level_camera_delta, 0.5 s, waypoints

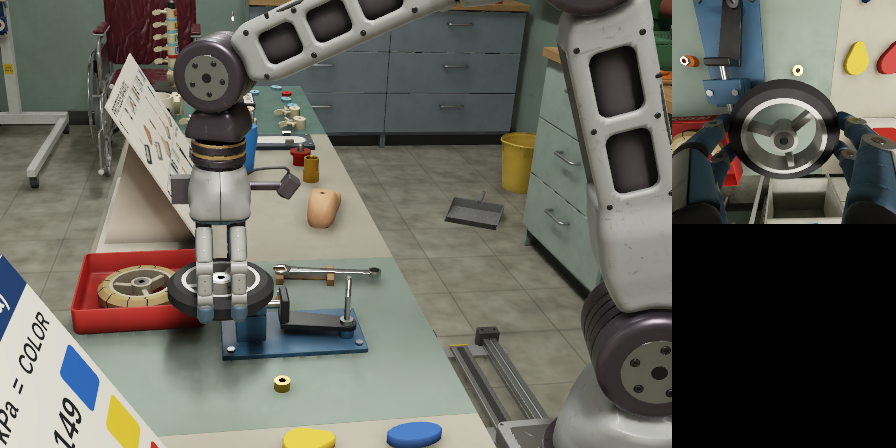R -119 415 778, -1 100 -1, 17 -1 -99, 112, tips 19 -64 148, 18 64 147, -18 64 147, -18 -63 147. Camera 551, 2 39 92, 100 -4 0

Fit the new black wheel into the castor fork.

R656508600500500499485t500531502i500452498m500452499r500548499
